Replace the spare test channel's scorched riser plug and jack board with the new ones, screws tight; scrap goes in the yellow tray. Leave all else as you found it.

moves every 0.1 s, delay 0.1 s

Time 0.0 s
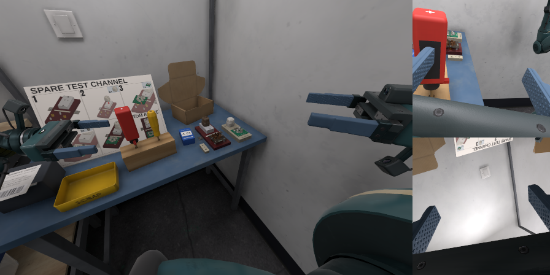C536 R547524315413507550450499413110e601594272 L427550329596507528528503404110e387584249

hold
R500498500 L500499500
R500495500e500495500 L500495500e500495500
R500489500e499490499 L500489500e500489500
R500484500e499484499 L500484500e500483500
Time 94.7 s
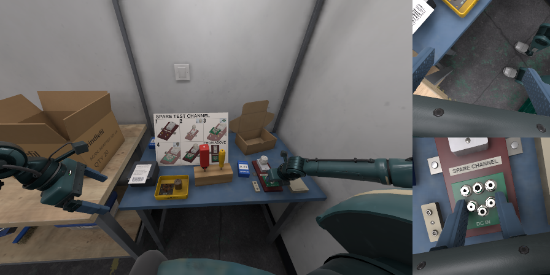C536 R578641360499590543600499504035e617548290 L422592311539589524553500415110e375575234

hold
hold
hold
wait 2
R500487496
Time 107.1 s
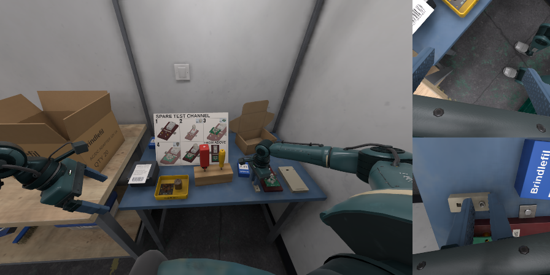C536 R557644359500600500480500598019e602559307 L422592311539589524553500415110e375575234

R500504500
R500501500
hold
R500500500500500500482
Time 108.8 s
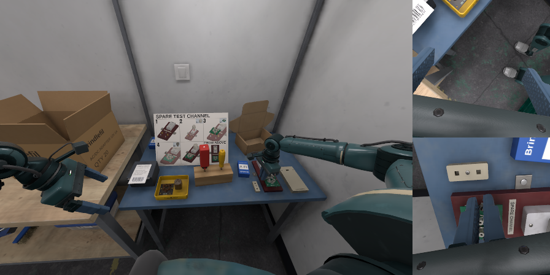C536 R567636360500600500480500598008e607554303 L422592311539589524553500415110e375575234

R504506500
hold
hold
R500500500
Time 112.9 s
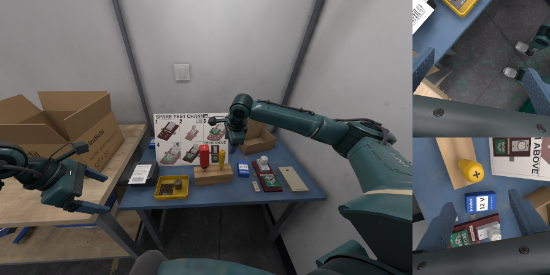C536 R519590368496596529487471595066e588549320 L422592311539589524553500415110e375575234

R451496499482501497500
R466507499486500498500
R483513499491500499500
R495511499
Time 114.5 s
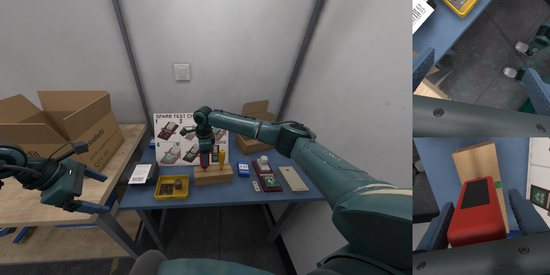C536 R494610368500600500487500599066e559557329 L422592311539589524553500415110e375575234

R500500500500500500460
R500500500500500500460
R500500500500500500460
R500500500500500500460
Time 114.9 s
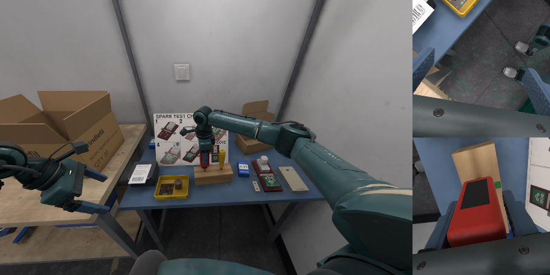C536 R495610368500600500487500599048e559557329 L422592311539589524553500415110e375575234

R500500500500500500460
R500500501500500500490
R500500501500500500490
R500500500500500500490
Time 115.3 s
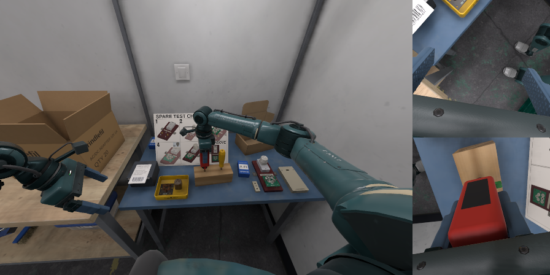C536 R495610368500600500487500599042e558557329 L422592311539589524553500415110e375575234

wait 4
R500486500 L512501504502500497500
R500472501 L525503509504500493500
R500461501 L535504512507500489500
R499458500 L540503513510500486500
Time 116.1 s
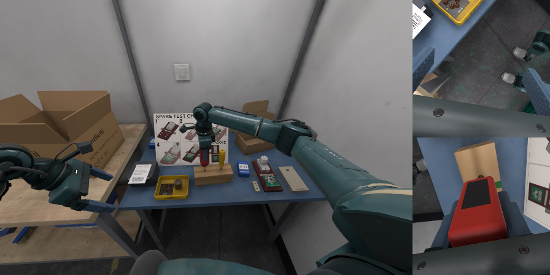C536 R495605368500600499487501599042e559555329 L427593312543586527553500415110e376577235

R499458500 L542503514511500483500
R499463499 L541502514511500482500
R499475496500498500500 L540502514511500482500
R498486489500495501500 L540501514512500482500
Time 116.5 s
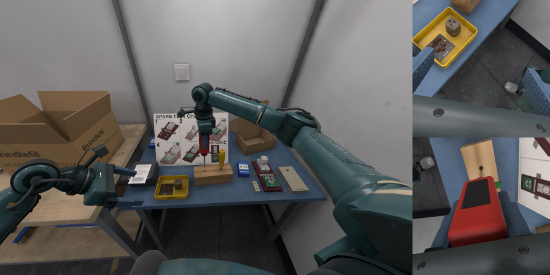C536 R494588367500600500487500599042e558548330 L445594318562568538553500415110e383587235

R495496478500489501500 L541502514512499482500
R493503468500483500500e507502499 L541502514511499483500e532529497
R491507463500479500500e505503499 L541503515510500484500
R491507463500478500500 L539504516509500486500
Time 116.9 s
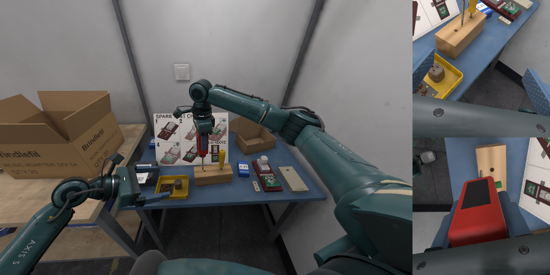C536 R492585358500600500471500596042e560547330 L463594325577542548553500415110e394599233

R493507468499483500500 L532505514506500491500
R494505475499489500500 L522505512502500496500
R496502486 L512503507
hold
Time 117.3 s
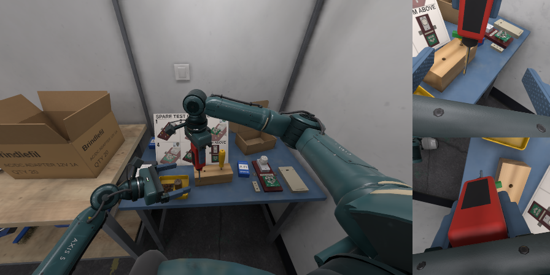C536 R489589345500600500448500585042e561550330 L477596331582526551553500415110e406605236

R500499499500500500500 L500500499500500500500
hold
L501501501
L510504506
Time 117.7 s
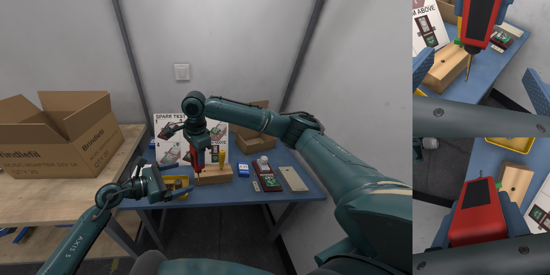C536 R489589343500600500447500585042e561550330 L478596332582526551553500415110e407606237

L520506511
L526508514500499500500
L527509515
L524508513
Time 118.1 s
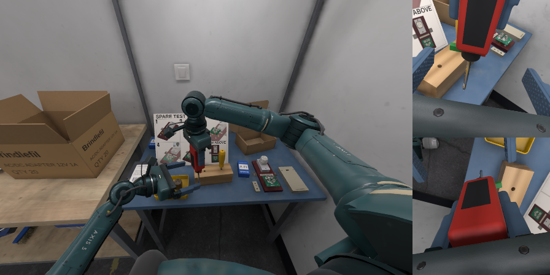C536 R489589343500600500447500585042e561550330 L485599336582526552554500416110e412607241

L519505509
L513503501
R500499500 L508501495
L505500493
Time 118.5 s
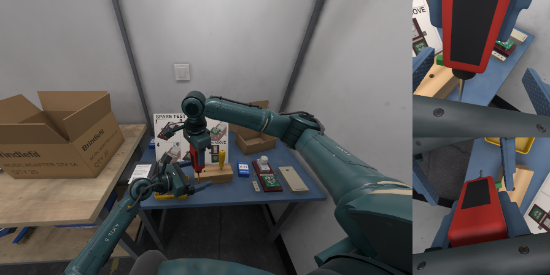C536 R489589343500600500447500585042e561550330 L494602339581526552554499416110e418607245

L504500493
hold
L501500498
hold
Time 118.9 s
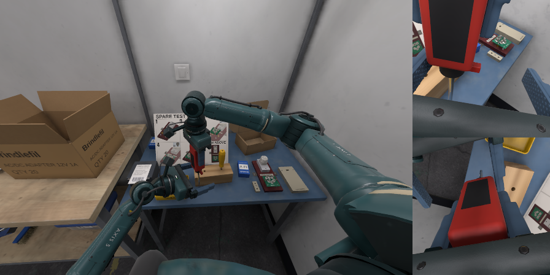C536 R489589343500600500447500585042e561550330 L496602337581526552554500416110e418608244

hold
L491497495
L480494491
L473493489e484499486
R502499500 L471492489500500501500
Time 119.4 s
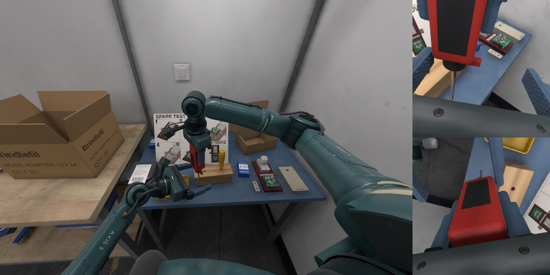C536 R489589343500600500447500585042e561550330 L492600335581526552554500416110e415608241

R515500503 L469492487499500502500
R530500507500501500500 L467492486498500503500
R545499510500503500500 L463493486496500507500
R555499511500504500500 L460494486493500511500
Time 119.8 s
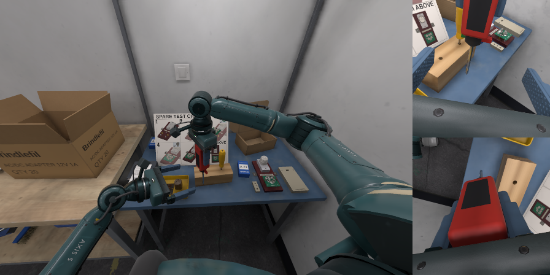C536 R495589345500600500447500585042e567550329 L478597330580529552554500416110e406606235

R560498512500504500500 L460496486491500514500
R561498513499504500500 L461497487490500515500
R560498513499505500500e544492475 L462497488490501515500
R560498513500506499500e541490473 L462497488490501515500
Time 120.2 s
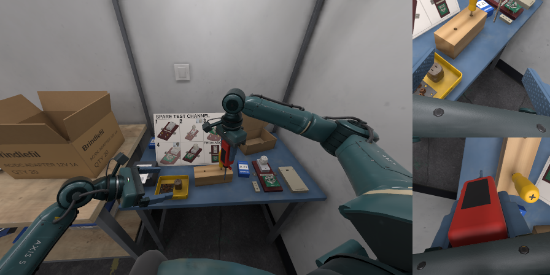C536 R521589350499600500453500588042e588549320 L460595323573550547554500416110e392597234

R560499513501505499500 L462497487490500516500
R560500513500505500500 L463497487490500516500
R560502513500505500500 L462497487490501515500
R558506512500505499500 L461497487491501514500
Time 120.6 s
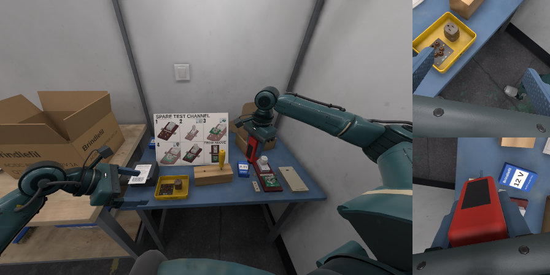C536 R547589356499600500460500592042e604546308 L444594318558572538554500416110e382586236

R550511510500504499500 L463497488492500512500e488483499
R539516508 L466497489493500511500e491486499
R523520505500501500500 L472497490495500508500
R509521501 L478497493496500506500
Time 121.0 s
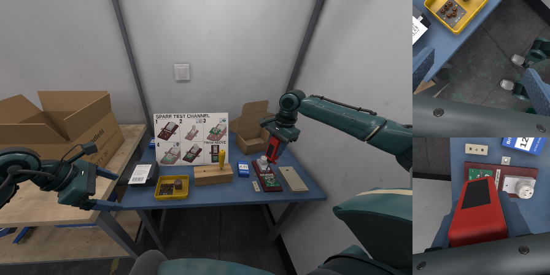C536 R569594361500600500465500594042e612545299 L428593313543586527553500415110e376578235

R501513499 L488499496
R500503500
L500500499
hold
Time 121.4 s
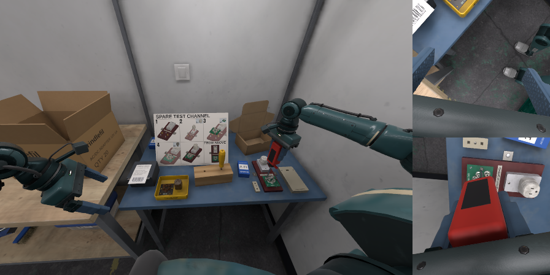C536 R572601361500600500465500594042e612546298 L422592311539589524554500416110e375575234

R499499500
hold
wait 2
R500503500
R500508500
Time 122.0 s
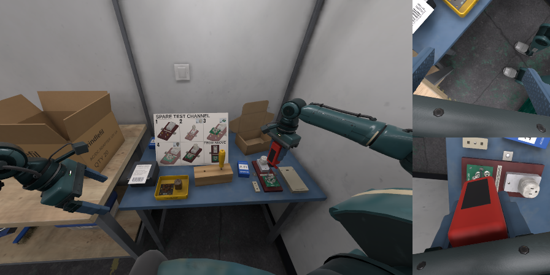C536 R571601361500600500465500594042e612546298 L422592310539589524553500415110e375575234

R500510500
R500509500
R500510500
R501514500
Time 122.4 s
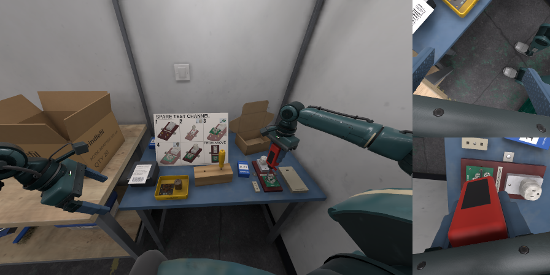C536 R571604361500600500465500594042e612546299 L422592311539589525553500415110e375575234

R501515500
hold
hold
hold
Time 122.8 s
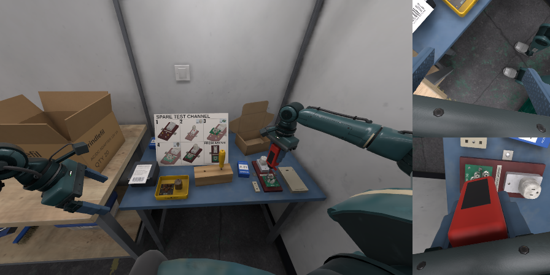C536 R572604362501600500466500594042e612547300 L422592311539589525553500415110e375575235

hold
R500512500
hold
hold
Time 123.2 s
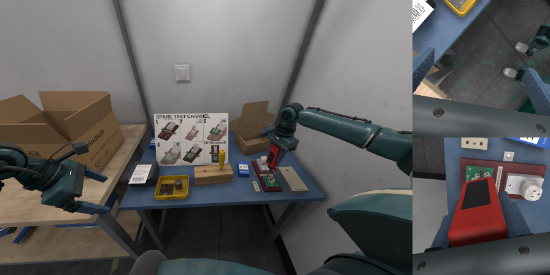C536 R572604362500600500465500594042e612547300 L422592311539589525553500415110e375575234

hold
R500512500
hold
hold
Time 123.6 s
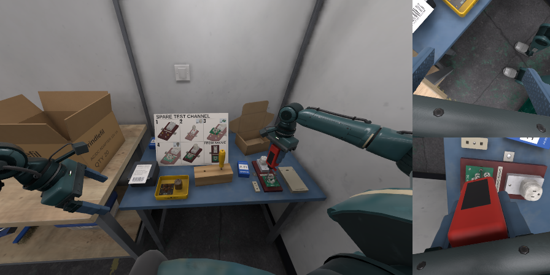C536 R572605362500600500465501594042e612547300 L422592311539589525553500415110e375575234

R500512499
hold
hold
R500512500
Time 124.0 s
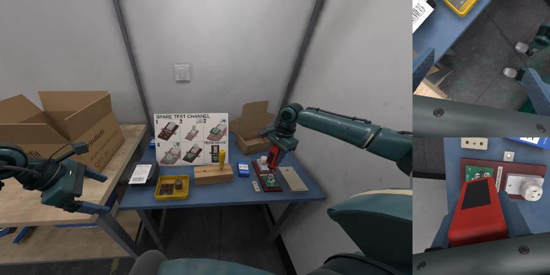C536 R572605362501600500465500594042e612547299 L422592311539589525553500415110e375575234

hold
hold
hold
R500512500
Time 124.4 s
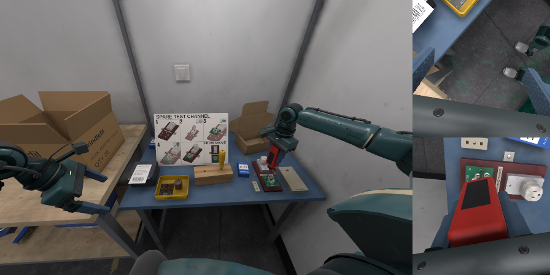C536 R572605362500600500465501594042e612547299 L422592311539589525553500415110e375575234

hold
hold
hold
hold
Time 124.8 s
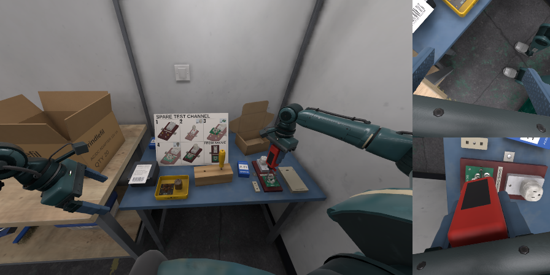C536 R572605362500600500465501594042e612547300 L422592311539589525553500415110e375575234

hold
hold
hold
hold
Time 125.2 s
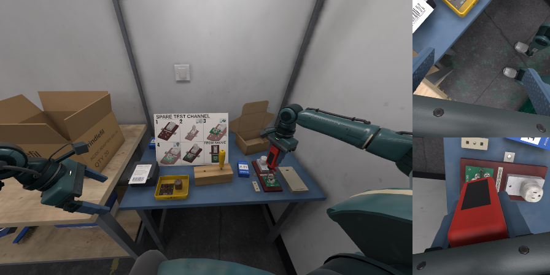C536 R572606362500600499464501593042e612547299 L422592311539589525553500415110e375575234

hold
R500512500501503500500
R500514500
hold
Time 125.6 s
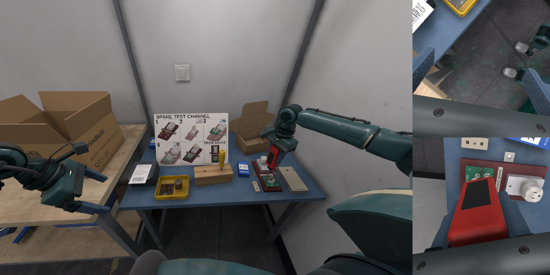C536 R572606362501600500464500593042e612547299 L422592311539589525553500415110e375575235

hold
hold
hold
hold
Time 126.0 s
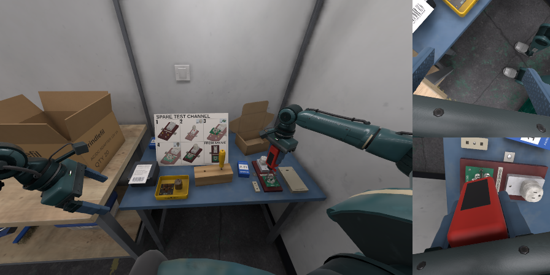C536 R572606362501600500465500594042e612547300 L422592311539589525553500415110e375575235

hold
hold
hold
R501509500500499501500
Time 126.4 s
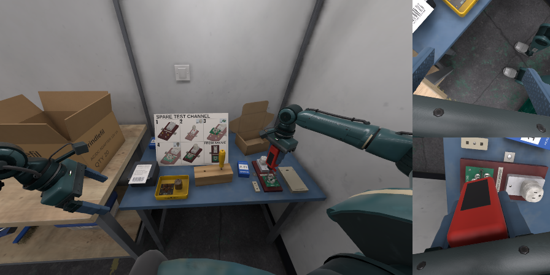C536 R572606362501600500465500594042e612547300 L422592311539589525553500415110e375575235

R501504500500497501500
R500495500
R501486500
R507482501
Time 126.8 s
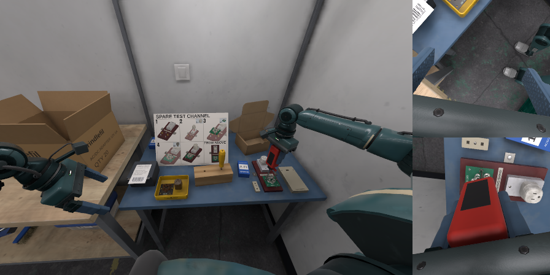C536 R571605361500600500463500593042e612547298 L422592310539589524553500415110e375575234

R514488501500501500500
R524495501500502500500
R530499502500502500500
R523503501500502500500
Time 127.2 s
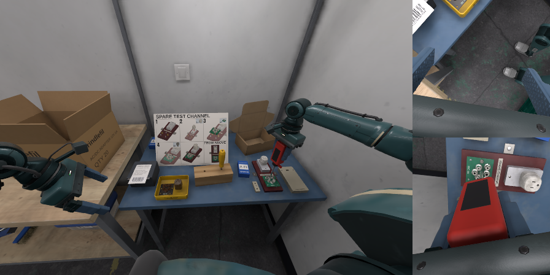C536 R578601361500600500464500593042e614545296 L422592310539589524553500415110e375575234

R513507500
R505510500
R501511500
R500511499
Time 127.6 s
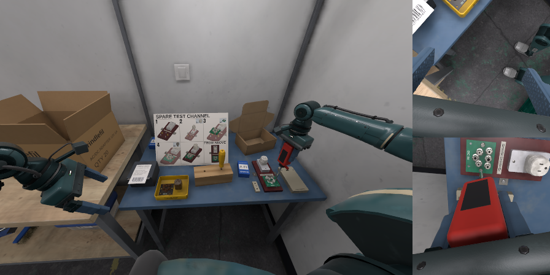C536 R585604362500600500466500594042e615544294 L422592310539589524553500415110e375575234

R500512500
R500513500
hold
hold
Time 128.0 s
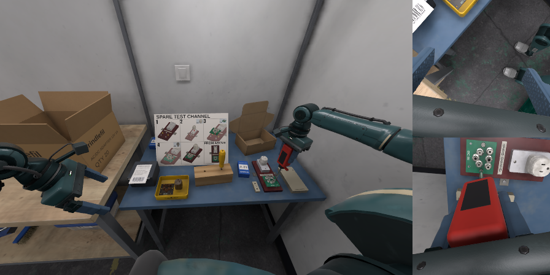C536 R585605362500600500466500594042e616545295 L422592311539589525553500415110e375575235

R500513500
hold
R500513500
hold
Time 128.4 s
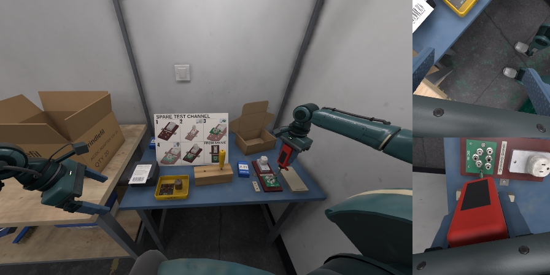C536 R585605362500600500466500594042e616545295 L422592311539589525553500415110e375575235

R500513500
L501500502
R500513500
hold
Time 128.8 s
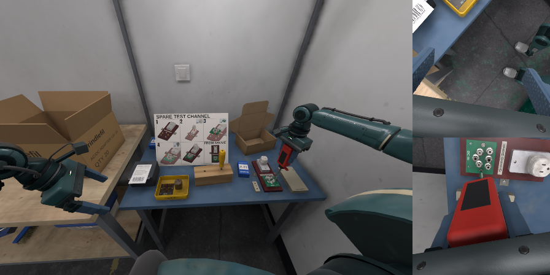C536 R585605362500600500466500594042e615545295 L422592311539589525553500415110e375575235

R500513500
hold
R500513500
hold
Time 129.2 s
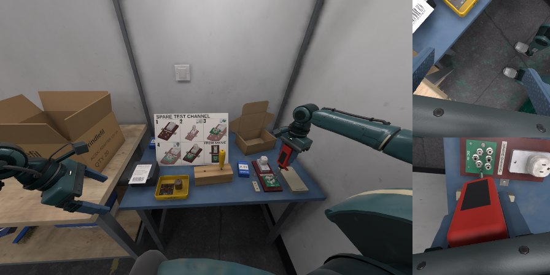C536 R585605362500600500466500594042e615545295 L422592311539589525553500415110e375575235

hold
R500513500
hold
hold
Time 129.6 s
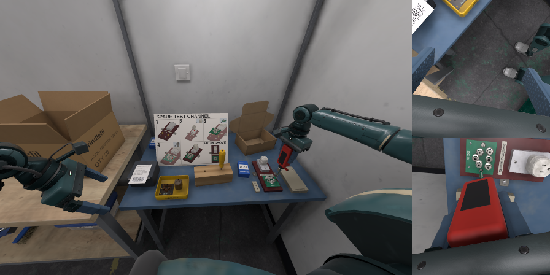C536 R585605362500600500466500594042e615545295 L422592311539589525553500415110e375575235

R500513500
hold
hold
hold
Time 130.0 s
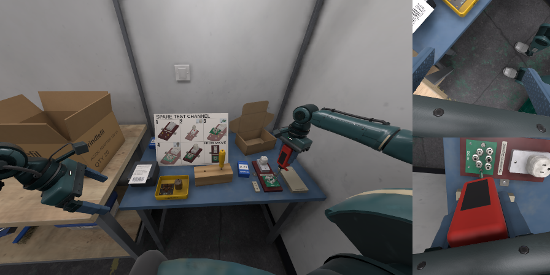C536 R585606362500600500466500594042e615545295 L422592311539589525553500415110e375575235

hold
hold
hold
hold
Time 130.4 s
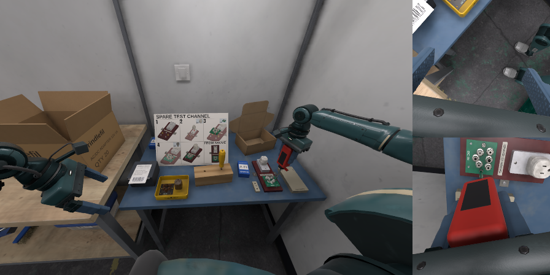C536 R585606362500600500464500593042e615545295 L422592311539589525553500415110e375575235

hold
hold
R500508500500499500500
R500503500500496500500
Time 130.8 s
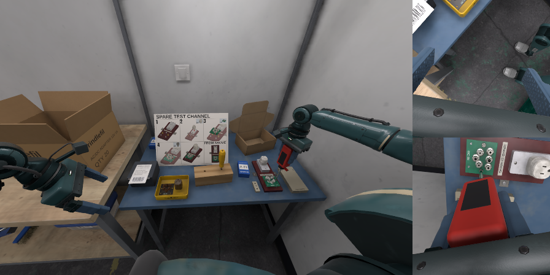C536 R585606362500600500464500593042e615545295 L422592311539589525553500415110e375575235

R500493500
R498482500
R488476500
R476478500500501500500
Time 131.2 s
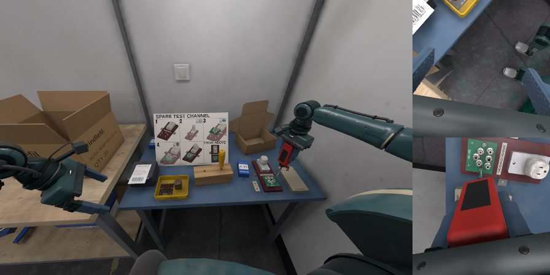C536 R584601362500600500461500592042e615544294 L422592311539589524553500415110e374575234

R460482500500503500500e490500516
R446484498500504500500e484500523
R439484495500504500500e480503526
R437486493500505500500
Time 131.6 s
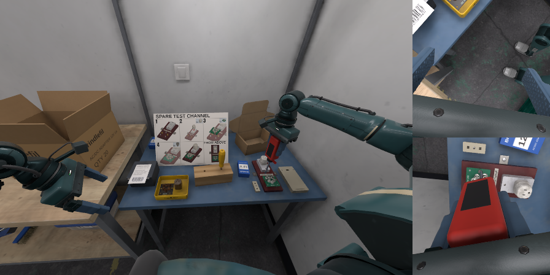C536 R565593361500600500465500594042e611544300 L422592311539589524553500415110e375575234

R437488491500506500500
R438488489500506500500
R439487488500506500500
R439486488500506500500
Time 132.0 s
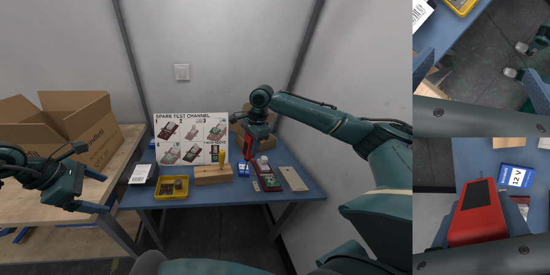C536 R537588357500600500473500596042e599547313 L422592311539589524553500415110e375575234

R439485490500506500500
R440486495500506500500e453496525
R446490506500505501500e454489521
R453495519500504501500e458484516
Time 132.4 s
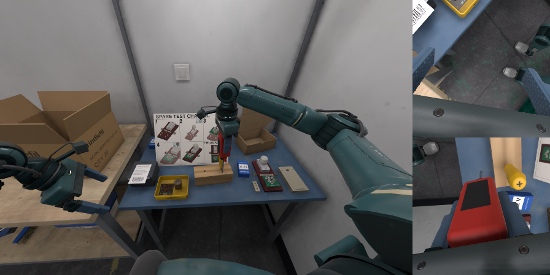C536 R511582354501600500482500598042e580547325 L422592311539589524553500415110e375575234

R462504529500504500500
R470513533501503500500
R483519524
R494520512501501501500
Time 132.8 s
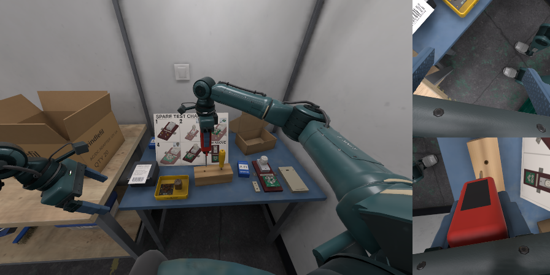C536 R495585366501600500487500599042e561543330 L422592311539589524553500415110e375575234

R500513504
hold
hold
hold
R500506500
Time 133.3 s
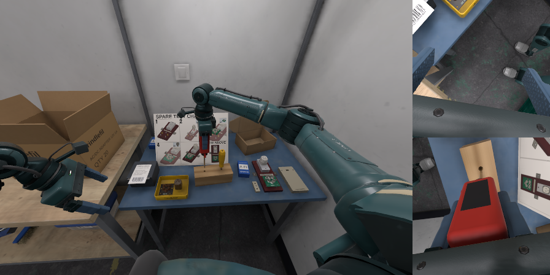C536 R495590368500600500488500599042e559546330 L422592311539589524553500415110e375575234

R500512500
R499515500
R499514500
R500516499
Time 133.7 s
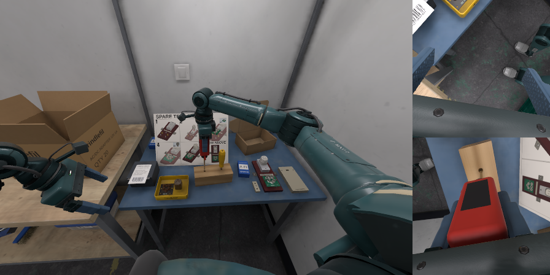C536 R494594368500600500488500599042e559548330 L422592311539589524553500415110e375575234

R501519499
R500524500
R500527500
R500523500
